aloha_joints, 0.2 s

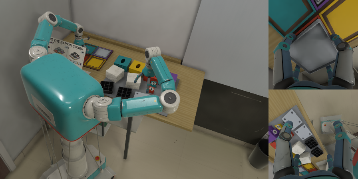R joints 84 67 -54 109 -75 105 114, 416 -259 1125, 0 0 -100, -62 78 0, 126, tips 0 -73 123, 73 0 123, 0 72 123, -72 0 123. L joints 94 68 -130 69 -52 55 -58, 504 513 898, -1 0 -100, 52 -86 -1, 117, tips 0 65 124, 66 0 123, 0 -66 124, -66 0 123. Torso joints 467. Base. Camera -424 -781 2023, 58 42 -70, 66 -75 9
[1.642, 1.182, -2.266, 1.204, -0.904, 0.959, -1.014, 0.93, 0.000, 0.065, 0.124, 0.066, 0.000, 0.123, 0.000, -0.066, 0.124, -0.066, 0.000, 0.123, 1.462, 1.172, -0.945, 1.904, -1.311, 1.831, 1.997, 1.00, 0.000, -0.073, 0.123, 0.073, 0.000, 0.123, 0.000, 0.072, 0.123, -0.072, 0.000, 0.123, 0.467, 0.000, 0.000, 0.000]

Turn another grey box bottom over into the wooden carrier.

[1.516, 1.170, -2.144, 1.169, -0.981, 0.946, -0.989, 0.81, 0.000, 0.060, 0.125, 0.054, 0.002, 0.126, 0.002, -0.057, 0.126, -0.055, 0.002, 0.126, 1.460, 1.173, -0.946, 1.906, -1.312, 1.829, 1.996, 1.00, 0.000, -0.073, 0.123, 0.073, 0.000, 0.123, 0.000, 0.072, 0.123, -0.072, 0.000, 0.123, 0.468, 0.000, 0.000, 0.000]
